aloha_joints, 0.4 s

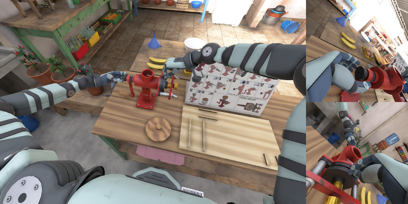R joints 132 2 18 80 -38 -27 -46, 544 49 221, 5 25 -97, 16 95 26, 0, tips 13 47 101, 22 39 103, 4 37 100, -8 34 51. L joints 100 74 51 92 -16 -35 10, 538 268 171, 2 -100 0, -94 -2 34, 47, tips 12 -10 104, 18 -69 105, 4 -69 105, -11 -69 102. Torso joints 686. Base. Camera 123 18 609, 56 13 -82, 23 -97 0
[1.753, 1.284, 0.884, 1.605, -0.281, -0.616, 0.168, 0.58, 0.012, -0.010, 0.104, 0.018, -0.069, 0.105, 0.004, -0.069, 0.105, -0.011, -0.069, 0.102, 2.298, 0.038, 0.318, 1.402, -0.671, -0.476, -0.802, 0.00, 0.013, 0.047, 0.101, 0.022, 0.039, 0.103, 0.004, 0.037, 0.100, -0.008, 0.034, 0.051, 0.686, 0.000, 0.000, 0.000]

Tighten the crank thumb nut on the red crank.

[1.857, 1.273, 0.862, 1.600, -0.078, -0.662, 0.285, 0.48, 0.012, -0.017, 0.104, 0.018, -0.065, 0.105, 0.004, -0.067, 0.105, -0.011, -0.068, 0.102, 2.287, 0.032, 0.315, 1.401, -0.666, -0.473, -0.807, 0.00, 0.008, 0.041, 0.103, 0.025, 0.043, 0.105, 0.003, 0.041, 0.103, -0.008, 0.034, 0.052, 0.686, 0.000, 0.000, 0.001]
